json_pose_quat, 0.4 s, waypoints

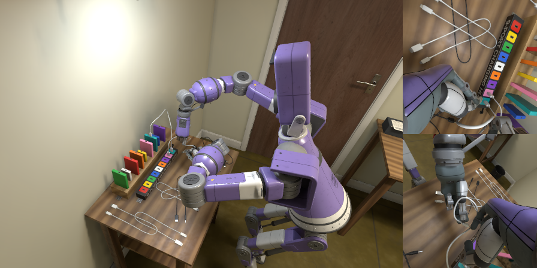R 547 -47 190, 9 -31 -95, -26 91 -32, 14, tips 17 27 106, 17 67 108, 6 43 74, -10 40 66. L 512 -12 144, 85 -47 -24, 9 -31 95, 0, tips 17 -44 123, 26 -48 125, 6 -50 125, -10 -43 56. Base. Camera 182 803 1049, 24 -71 -66, -92 -38 8
{"right": {"position": [0.547, -0.047, 0.190], "rotation": [0.021, -0.135, 0.977, -0.163], "gripper": 0.014, "thumb": [0.017, 0.027, 0.106], "index": [0.017, 0.067, 0.108], "middle": [0.006, 0.043, 0.074], "ring": [-0.010, 0.040, 0.066]}, "left": {"position": [0.512, -0.012, 0.144], "rotation": [0.493, 0.719, 0.320, 0.371], "gripper": 0.000, "thumb": [0.017, -0.044, 0.123], "index": [0.026, -0.048, 0.125], "middle": [0.006, -0.050, 0.125], "ring": [-0.010, -0.043, 0.056]}, "base": [0.000, 0.000, 0.000]}

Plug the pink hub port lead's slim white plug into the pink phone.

{"right": {"position": [0.547, -0.048, 0.190], "rotation": [0.021, -0.134, 0.977, -0.162], "gripper": 0.013, "thumb": [0.018, 0.027, 0.106], "index": [0.017, 0.068, 0.108], "middle": [0.006, 0.044, 0.074], "ring": [-0.010, 0.041, 0.065]}, "left": {"position": [0.503, -0.020, 0.133], "rotation": [0.434, 0.773, 0.200, 0.417], "thumb": [0.017, -0.059, 0.117], "index": [0.020, -0.037, 0.120], "middle": [0.006, -0.041, 0.120]}}
